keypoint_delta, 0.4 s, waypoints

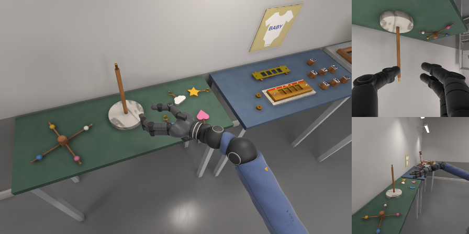R -55 638 479, -86 19 47, -49 -8 -87, 50, tips 0 -37 176, 15 36 178, -15 36 178. Base. Camera 862, 5 80 59, 100 -6 0

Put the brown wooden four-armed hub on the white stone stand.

R338480527489555461508551443t500500500i500500500m500500500 B500500500
